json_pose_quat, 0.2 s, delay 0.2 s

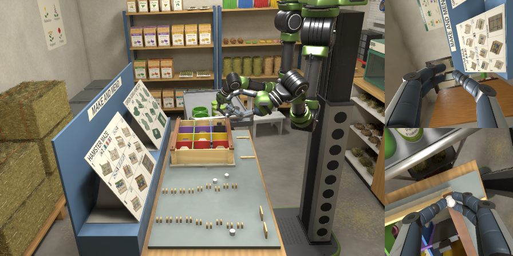R 424 -187 1004, -15 -20 -97, -95 31 8, 7, tips 0 -11 143, 12 14 146, -12 13 146. L 478 510 1322, 99 -16 0, 5 33 -94, 12, tips 0 15 145, 12 -14 147, -12 -14 147. Base. Camera 598 1597 1710, 2 -91 -40, -100 0 -4
{"right": {"position": [0.424, -0.187, 1.004], "rotation": [0.121, 0.585, -0.801, 0.037], "gripper": 0.007, "thumb": [0.000, -0.011, 0.143], "index": [0.012, 0.014, 0.146], "middle": [-0.012, 0.013, 0.146]}, "left": {"position": [0.478, 0.510, 1.322], "rotation": [0.542, -0.363, 0.609, -0.452], "gripper": 0.012, "thumb": [0.000, 0.015, 0.145], "index": [0.012, -0.014, 0.147], "middle": [-0.012, -0.014, 0.147]}, "base": [0.000, 0.000, 0.000]}

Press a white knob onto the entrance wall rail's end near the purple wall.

{"right": {"position": [0.421, -0.186, 0.988], "rotation": [0.121, 0.585, -0.801, 0.036], "gripper": 0.000, "thumb": [0.000, 0.019, 0.124], "index": [0.012, -0.013, 0.132], "middle": [-0.012, -0.014, 0.132]}, "left": {"rotation": [0.541, -0.363, 0.608, -0.453], "thumb": [0.000, 0.014, 0.145], "middle": [-0.012, -0.015, 0.146]}}
